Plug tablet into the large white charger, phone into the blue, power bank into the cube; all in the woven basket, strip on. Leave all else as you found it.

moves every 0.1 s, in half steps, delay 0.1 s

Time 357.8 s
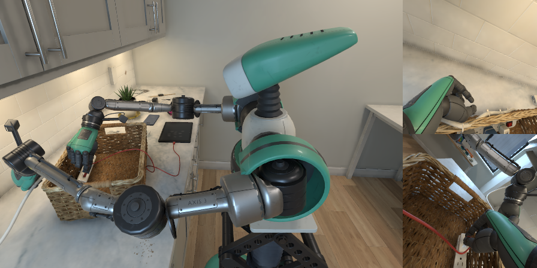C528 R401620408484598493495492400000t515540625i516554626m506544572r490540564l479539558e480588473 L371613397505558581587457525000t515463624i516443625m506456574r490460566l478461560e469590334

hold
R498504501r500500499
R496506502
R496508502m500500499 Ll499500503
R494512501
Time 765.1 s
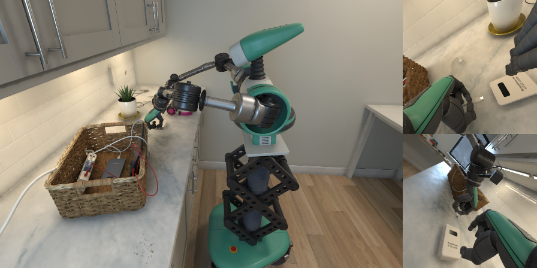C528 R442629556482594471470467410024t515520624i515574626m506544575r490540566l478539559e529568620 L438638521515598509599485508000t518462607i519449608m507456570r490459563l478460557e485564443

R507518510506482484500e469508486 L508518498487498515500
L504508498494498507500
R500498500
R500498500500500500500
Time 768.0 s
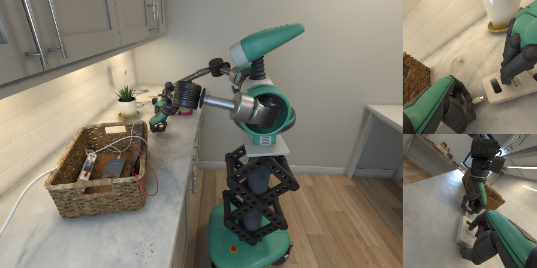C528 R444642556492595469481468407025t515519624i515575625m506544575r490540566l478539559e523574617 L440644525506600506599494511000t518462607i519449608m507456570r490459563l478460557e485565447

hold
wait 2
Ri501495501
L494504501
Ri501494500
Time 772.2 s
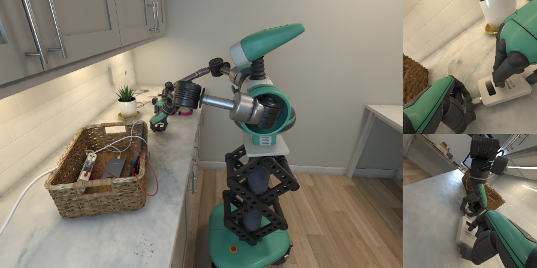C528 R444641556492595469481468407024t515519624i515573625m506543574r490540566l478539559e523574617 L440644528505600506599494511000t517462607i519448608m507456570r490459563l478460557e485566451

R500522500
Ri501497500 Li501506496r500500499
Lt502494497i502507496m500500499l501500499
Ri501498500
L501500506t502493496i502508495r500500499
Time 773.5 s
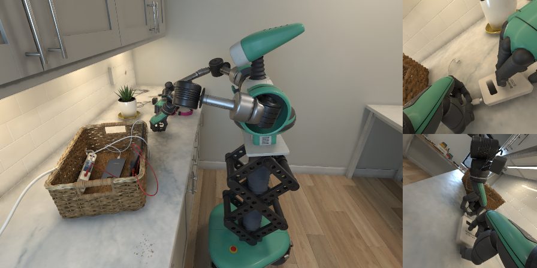C528 R444642556492595469481468407025t515519624i515575626m506543574r490540566l478539559e523574617 L440644527506600506599494511000t514461607i520449608m507456565r490458558l478459553e485566449

R500520500 Lm500500501r500500501l501500500
L497502503t504495497
Lt504494497i501506496
Lt504493496m500499499r500500499
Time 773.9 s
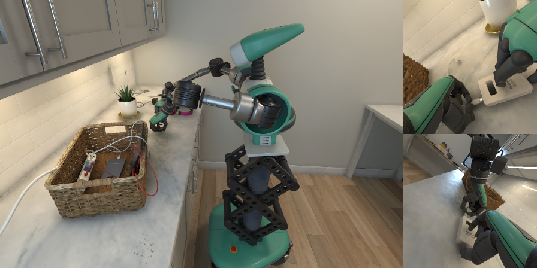C528 R444642556492595469481468407025t515519624i515575625m506543574r490540566l478539559e523574617 L440644527506600506599494511000t514462607i519449608m507456566r490458559l479459553e485566450

Ri500496500 Lt504492496i501507495l500500499
hold
Lm500500498r500499498
hold
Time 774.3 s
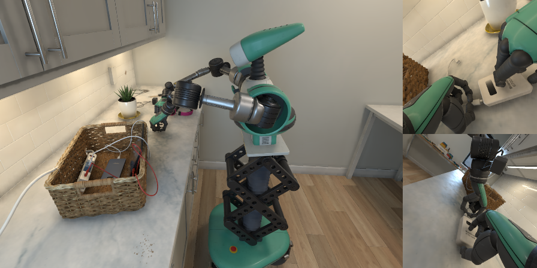C528 R444642556492595469481468407025t515519624i515575625m506543574r490540566l478539559e523574617 L440644527506600506599494511000t515462607i523450608m507455565r490458558l478459552e485566450

Ri501495500
hold
L497500499
L497500497497496499500e503492505
L497500493494490501500
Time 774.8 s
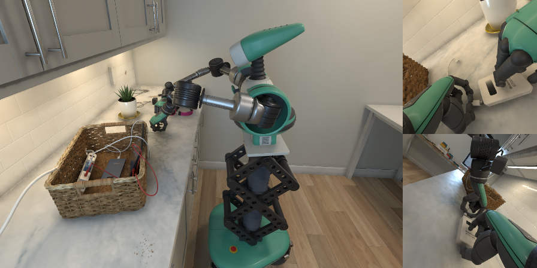C528 R444642556492595469481468407025t515519624i515575625m506543574r490540566l478539559e523574617 L440644527506600506599494511000t516462607i523450608m507455563r490457556l478459552e485566450

L498500490488482503500l500499499
Ri500495500 L499500487482476504500
L498498490480472505500
Ri500494500 L497498495480474505500t503491495i498507495e503520540
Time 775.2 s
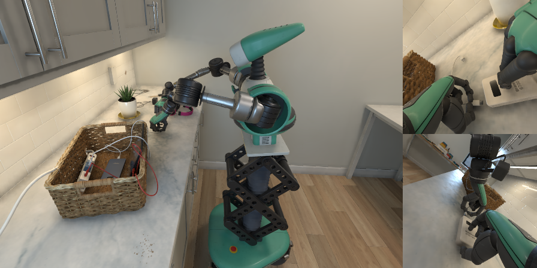C528 R444642556492595469481468407025t515519624i515575625m506543574r490540566l478539559e523574617 L440644525504600499597497523000t516462607i523450608m507455563r490457556l478458551e486565455

L497500497485482505500
L496502500490488502500e499526518
L497502503t503495497i500505497
L497504503t504495498m500500502r500501502l501501502e498514501
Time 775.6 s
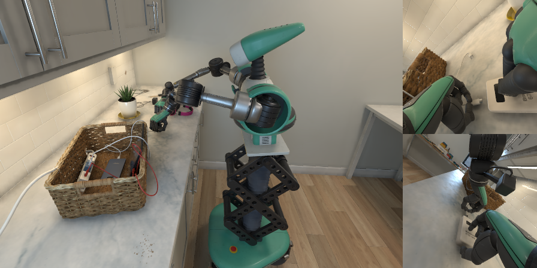C528 R444642556492595469481468407025t515519624i515575625m506543574r490540566l478539559e523574617 L440644524502599488593503538000t514462606i519449608m507455563r490457556l478458551e486570462

Lm500500503e497512499
L496502502t504495498m500501503r500501503l501501503
hold
Ri501494500 Lt504494497i501506497m500500501
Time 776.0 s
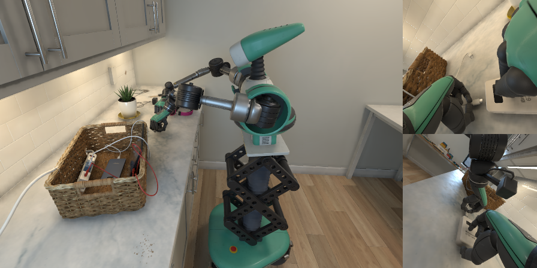C528 R444642556492595469481468407024t515519624i515574625m506543574r490540566l478539559e523574617 L440644524502599488593503538000t514462607i519449608m507456565r490458558l479459553e486572461

Lt504493497i501506496m500499500r500500499l500500499
L498502501503508503500t504492496i501507496m500499499r500499498e496504482
L500502500508516507500m500499498l500499498e492510464
L500502500510520508500t504495498i501504497m500500499l500500499
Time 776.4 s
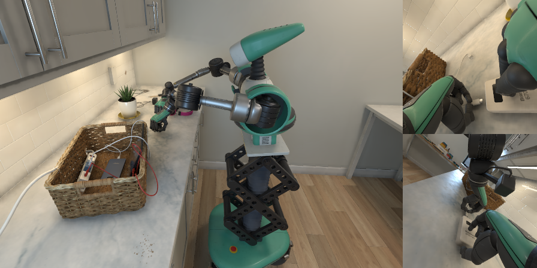C528 R444642556492595469481468407025t515519624i515575626m506543574r490540566l478539559e523574617 L440644524499599490594504534000t514462607i519450608m507455565r490458558l478459553e485572460

L498500501510520508500m500500501r500500501l500500501
L498502501507514506500
Ri500494499 L499502503
Lt504494497i501506497
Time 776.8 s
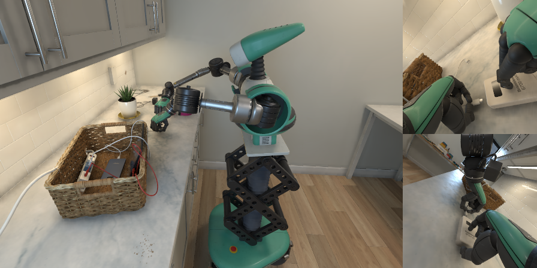C528 R444642556492595469481468407024t515519624i515574626m506543574r490540566l478539559e523574617 L440644525493600496597508523000t514462607i519449608m507455566r490458559l478459554e484572453

Lt504493496i501506496r500500499l501500499
L496502502t504492496i501507496m500500499
Li501507495m500500498r499500498l500500498
Lt504494497i501505497
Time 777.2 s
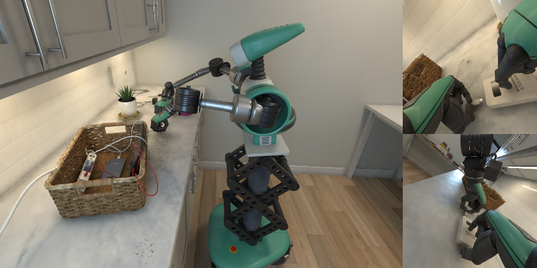C528 R444642556492595469481468407024t515519624i515574625m506543574r490540566l478539559e523574617 L440644525493600496597507524000t515462607i521450608m507455565r490458558l479459552e484572453

L497502503498502501500t503495497m500500501r500500501l500500501
L498502505499502503500t503494497
Ri501494500 L497502508
L497502508501502502500i501504497m500501502r500501501
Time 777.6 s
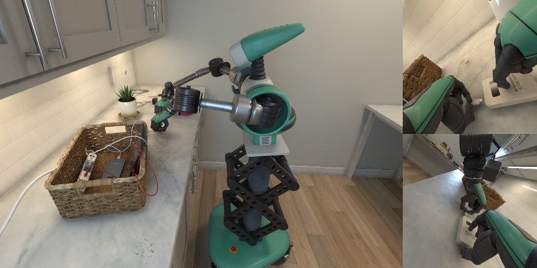C528 R444642556492595469481468407024t515519624i515574625m506543574r490540566l478539559e523574617 L440644526492600496597509523000t514462607i519450608m507455566r490458559l478459553e484572454

L497502508
L498502505
hold
L496500502
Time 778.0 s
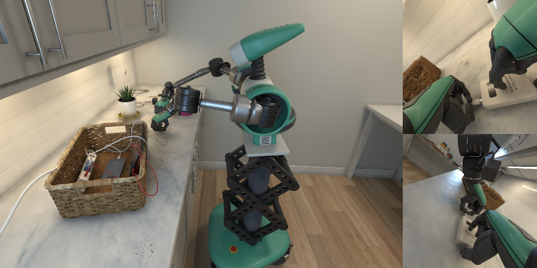C528 R444642556492595469481468407024t515519624i515574626m506543574r490540566l478539559e523574617 L440644527491600496597509522000t514462607i520450608m507456567r490459559l478459553e484573455

L496500502
hold
L498502501r500500501l501501501
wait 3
L497502495
Ri501494499 L498500490
L496500486
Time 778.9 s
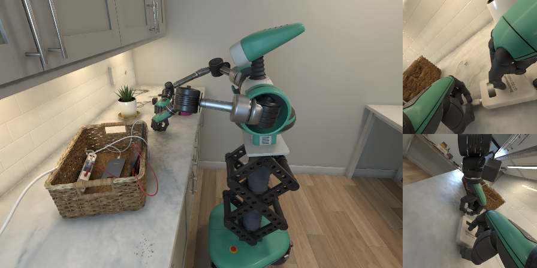C528 R444642556492595469481468407024t515519624i515574626m506543574r490540566l478539559e523574617 L440644527491600496597509522000t514462607i520450608m507456567r490459560l479460554e484573454

L496500486
Ri500494499 L496502486
L497502488
Ri500494500
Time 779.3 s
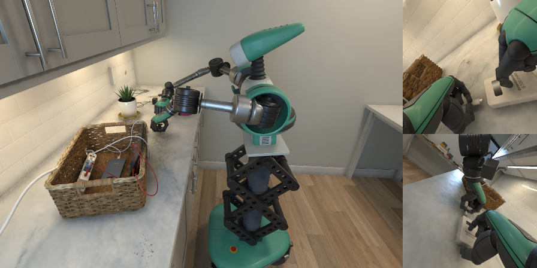C528 R444642556492595469481468407024t515519624i515574625m506543574r490540566l478539559e523574617 L439644523491600496597509522000t514462607i520450608m507456567r490459560l479460554e484572451

hold
hold
L497502503
hold
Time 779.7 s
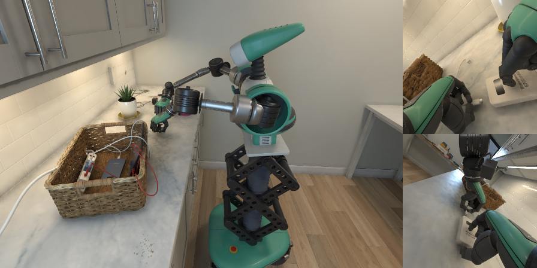C528 R444642556492595469481468407025t515519624i515575625m506543574r490540566l478539559e523574617 L439644523491600496597509522000t514462607i520450608m507456567r490459560l479460554e484572451

hold
hold
L498502505
L497502508
L496504511
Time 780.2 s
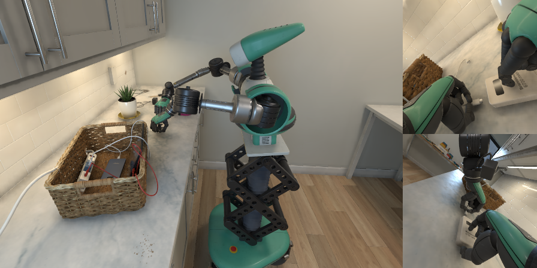C528 R444642556492595469481468407024t515519624i515574625m506543574r490540566l478539559e523574617 L439644524491600496597509522000t514462607i520450608m507456567r490459560l479460554e484572452

L497504512
L498502510
Ri501493500 L497500508
L499502507
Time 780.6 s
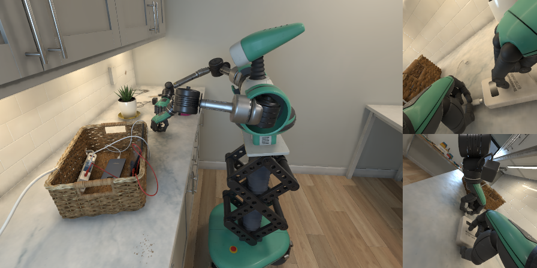C528 R444642556492595469481468407025t515519624i515575625m506543574r490540566l478539559e523574617 L439644526491600496597509522000t514462607i520450608m507456567r490459560l479460554e484573453

L498502505
L497502503
L497500503
hold
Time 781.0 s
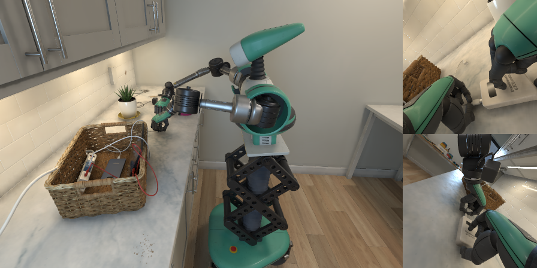C528 R444642556492595469481468407024t515519624i515574626m506543574r490540566l478539559e523574617 L440644527491600496597509522000t514462607i520450608m507456567r490459560l479460554e484573455

hold
hold
L496502500
hold
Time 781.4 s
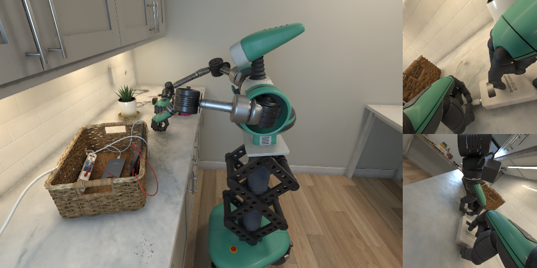C528 R444642556492595469481468407024t515519624i515574626m506543574r490540566l478539559e523574617 L439644527491600496597509522000t514462607i520450608m507456567r490459560l479460554e484573455

Ri501494499
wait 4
L497500503
hold
hold
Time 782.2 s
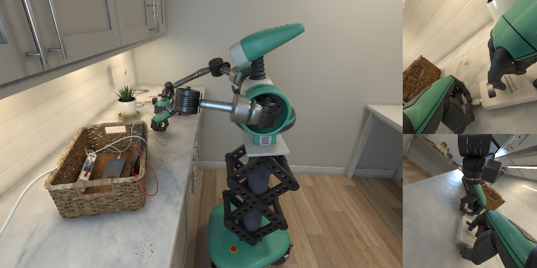C528 R444642556492595469481468407024t515519624i515574625m506543574r490540566l478539559e523574617 L439644527491600496597509522000t514462607i520450608m507456567r490459560l479460554e484573455

Ri500494500 L499502503
hold
L498502505
hold
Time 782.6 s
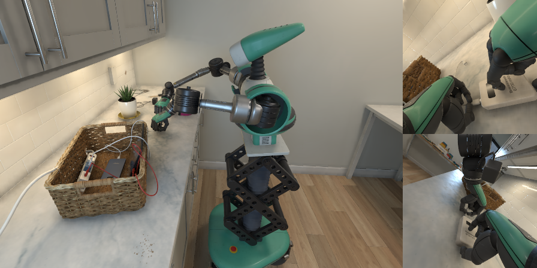C528 R444642556492595469481468407024t515519624i515574625m506543574r490540566l478539559e523574617 L439644528491600496597509522000t514462607i520449608m507456567r490459560l479460554e484574455

hold
L498500505i501505497
Lt504493497i501506496
hold
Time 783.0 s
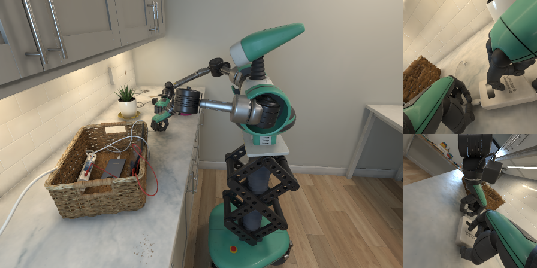C528 R444642556492595469481468407024t515519624i515574625m506543574r490540566l478539559e523574617 L439644528491600496597509522000t514462607i521449608m507456567r490459560l479460554e484574455

Lt504492496i500507496
Li500508495
Lt504491495
Lt504490494i500509494r500500499
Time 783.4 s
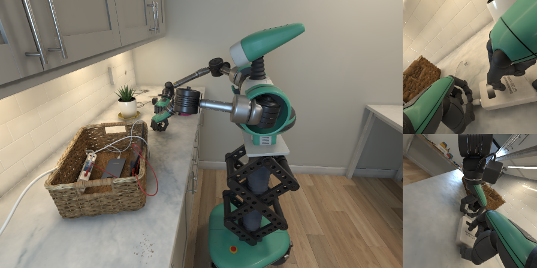C528 R444642556492595469481468407024t515519624i515574625m506543574r490540566l478539559e523574617 L439644528491600496597509522000t514462607i520449608m507456567r490459560l479460554e484574455

L499502503t505493496i502507495
Ri501495500 Lt504495497i501505497m500500501r499500500
L499502503
Lm500500502r500500502l500500501
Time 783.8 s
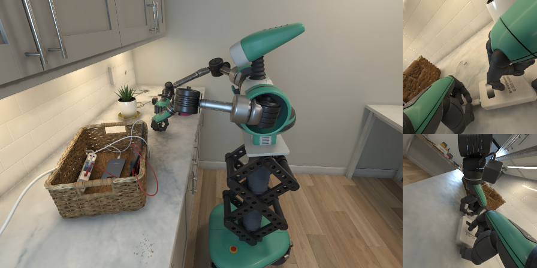C528 R444642556492595469481468407024t515519624i515574625m506543574r490540566l478539559e523574617 L439644528491600496597509522000t514462607i519449608m507456568r490459560l479460554e484574455

hold
L499502503t504493497i501506496
hold
Lt505492496i502507495m499500499r500500499
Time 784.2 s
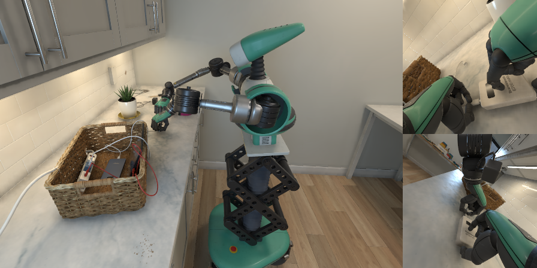C528 R444642556492595469481468407024t515519624i515574626m506543574r490540566l478539559e523574617 L440644528491600496597509522000t514462607i519449608m507457569r490459561l479460555e484574455

L499500503
Lt505491495i502508494l500500499
L498500501
L497502499t505490495i502509494m500499499r500499499
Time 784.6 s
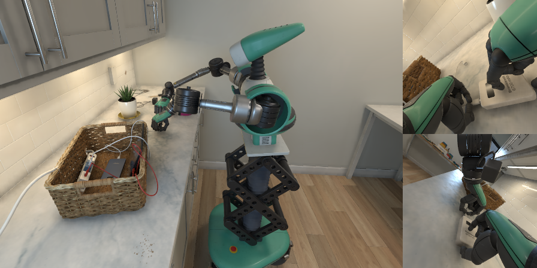C528 R444642556492595469481468407024t515519624i515574626m506543574r490540566l478539559e523574617 L440644528491600496597509522000t514462607i519449608m506457568r490459561l478460555e484574455

Ri500495499 L495502498t504493497i501506496
L496502495t504495497i501505497
hold
Ri500494500 L497500497r500501500
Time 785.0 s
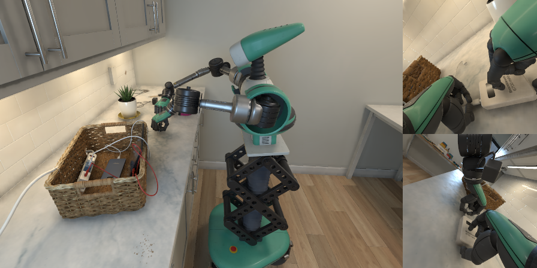C528 R444642556492595469481468407025t515519624i515575625m506543574r490540566l478539559e523574617 L440644527491600496597509522000t514462607i519450608m506456567r490458560l478460554e484574455

hold
Lt504493497i501505497r500500499
Li501506496m500500499l500499499
L497502503t504492496m500500498r500499498
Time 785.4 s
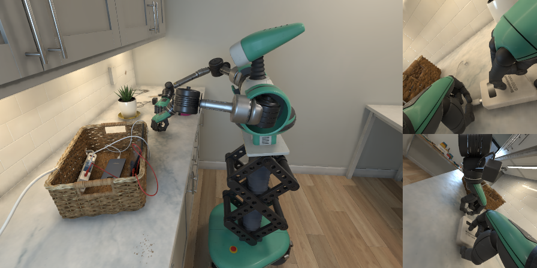C528 R444642556492595469481468407025t515519624i515575625m506543574r490540566l478539559e523574617 L439644527491600496597509522000t514462606i519450608m506456567r490458559l478460554e484573454

Ri501494500
Lt504494498i501504498l501500499
hold
Li501504497m500500501r500500501l501500501
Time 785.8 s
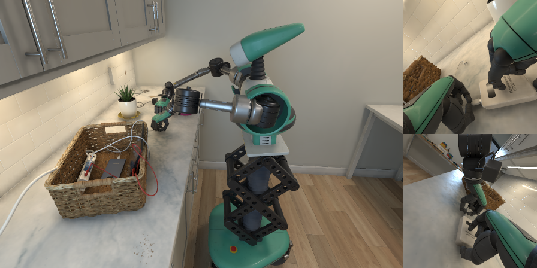C528 R444642556492595469481468407024t515519624i515574626m506543574r490540566l478539559e523574617 L439644527491600496597509522000t514462607i520450608m506456565r490458558l478459553e484574455

hold
Lt504493496i501506496l500500501
hold
L498502501m500500498r499500498l500500498
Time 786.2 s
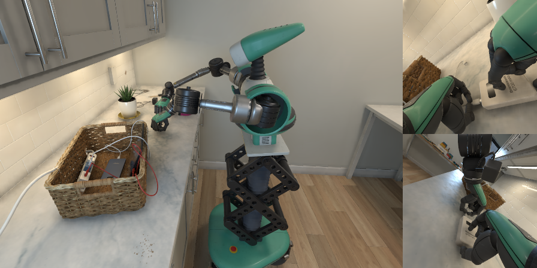C528 R444642556492595469481468407024t515519624i515574626m506543574r490540566l478539559e523574617 L439644527491600496597509522000t514462607i520449608m506456566r490458559l479459554e484574455

Lt503495497i499505497m500500499r499500499l500500499
hold
Ri501494499 L498500501
L498500501
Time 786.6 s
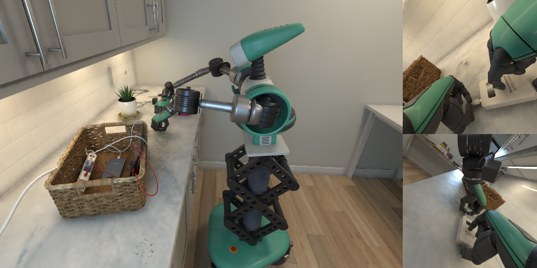C528 R444642556492595469481468407024t515519624i515574626m506543574r490540566l478539559e523574617 L440644527491600496597509522000t514462607i519450608m506456565r490458558l478459553e484574455

Lt504493497i501505497m500500501
Ri500494499
L498502501t504492496i501507496m500500499
Ri500494500
Lt504491495i501507495m500499498r500499498l500499499
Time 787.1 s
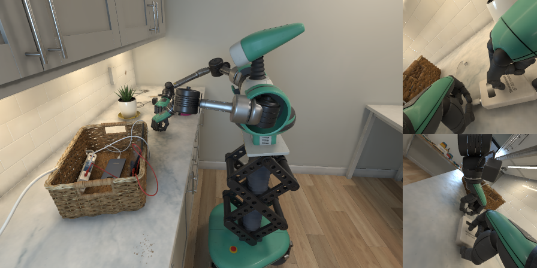C528 R444642556492595469481468407024t515519624i515574625m506543574r490540566l478539559e523574617 L440644527491600496597509522000t514462607i520450608m506456566r490458558l478459553e484574455

Lt503490495i498507495l500499498
hold
Lt504494497i501506496
Lt504495498i501505497m500501501r500501501l501501501
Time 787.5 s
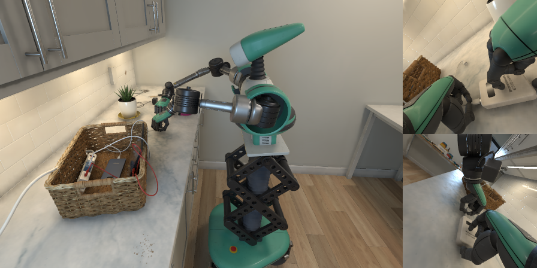C528 R444642556492595469481468407025t515519624i515575625m506543574r490540566l478539559e523574617 L440644527491600496597509522000t514462607i519449608m506455564r490457556l478458551e484574455

L496502502m500501502r500501502l501501502
L497502503m500501503r500501503
hold
Lt504494497l500500501
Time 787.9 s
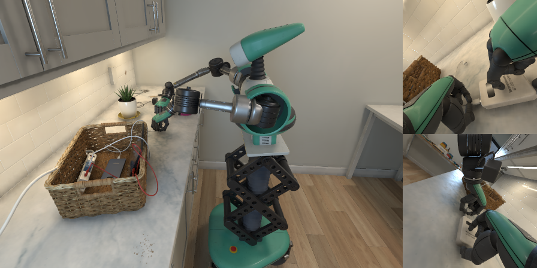C528 R444642556492595469481468407024t515519624i515574625m506543574r490540566l478539559e523574617 L440644528491600496597509522000t514462607i519449608m506456566r490458559l478459553e484574455

Ri501494500 L498500505t504493497i501506496
Lt504493496
Lt504492496i502507495
Lt504491496i502508495
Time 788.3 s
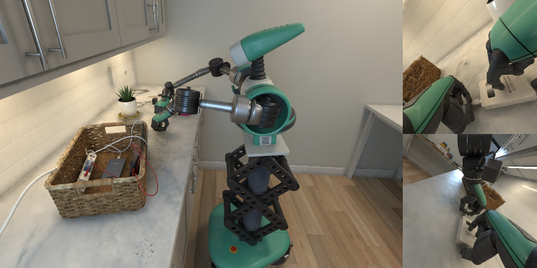C528 R444642556492595469481468407024t515519624i515574625m506543574r490540566l478539559e523574617 L440644528491600496597509522000t514462607i519449608m506456566r490458559l478459554e484574455

Lt504491495i502508494
Lt504490495i502509494
Li502510493
L499502503t504489494
L498502501i502511492r500500499
L497502499t505488493m500500499l501500499
L497500497t505487493i502512492
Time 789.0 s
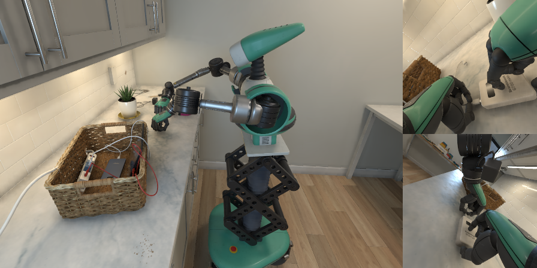C528 R444642556492595469481468407024t515519624i515574626m506543574r490540566l478539559e523574617 L440644528491600496597509522000t514462607i520449608m506456567r490458559l478459554e484574455

L498500496m500500498r500499499
L498500496t504491495i501509494m500499498r500499498l500499499
Lt504494497i501506496e501492502
L496502502t504495497i501505496m500500501r500501500
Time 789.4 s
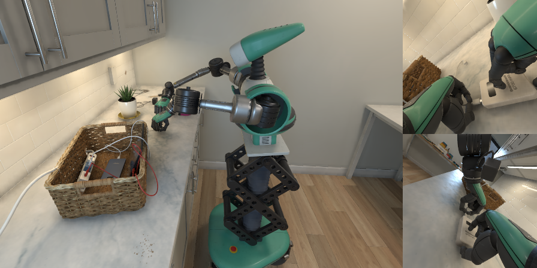C528 R444642556492595469481468407024t515519624i515574626m506543574r490540566l478539559e523574617 L440644527491600496597509522000t515462607i520449608m506455564r490458558l478459552e484573454

Lm500501502r500501502l501501501
Ll501501502
Ri500494499
hold
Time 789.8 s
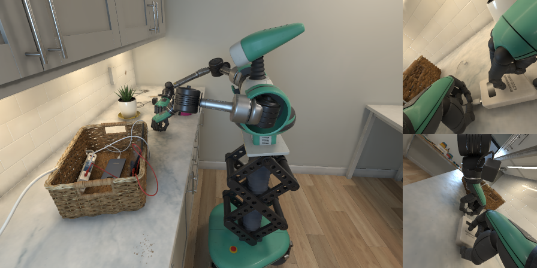C528 R444642556492595469481468407024t515519624i515574626m506543574r490540566l478539559e523574617 L440644527491600496597509522000t515462607i520449608m506456566r490459559l479459554e484573455

hold
L498500501i500505497m500500501r500500501
hold
L496500502
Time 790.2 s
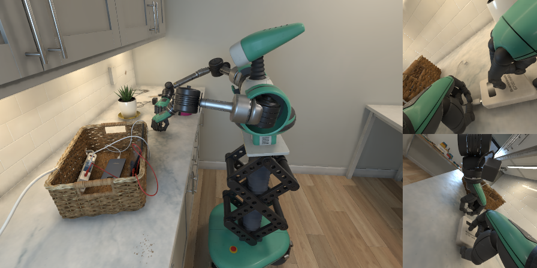C528 R444642556492595469481468407024t515519624i515574625m506543574r490540566l478539559e523574617 L440644527491600496597509522000t514462606i520449608m506456567r490459560l479459554e484573455

hold
Ri501494500
L499502503t504493497i501506496m500500499r500500498l500500499
hold
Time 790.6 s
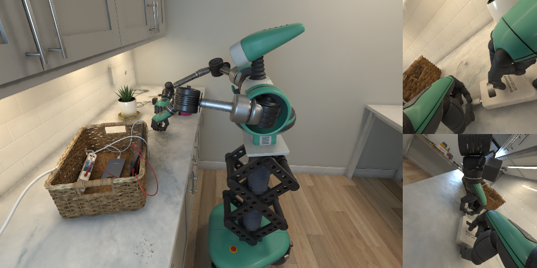C528 R444642556492595469481468407024t515519624i515574625m506543574r490540566l478539559e523574617 L440644527491600496597509522000t514462606i519449608m506456567r490458560l479459554e484573455

Lt504491496i502508495m500499498r500499498l500499498
Lm500499498r500499498
Lm500499498l500499498
Lm500500498r500499498
hold
L497502499500502500500m500500499
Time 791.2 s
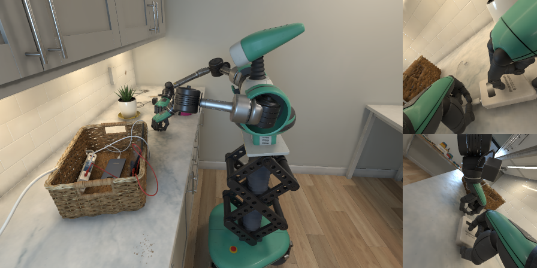C528 R444642556492595469481468407024t515519624i515574625m506543574r490540566l478539559e523574617 L440644527491600496597509522000t514462607i519449608m507455563r490457556l478458551e484573455

L496502495499504503500
L493502490501510506500
L490500487502520510500t504493497i501506496
L491500485501528513500t504495498i501505497m500500501r500501501l501500501
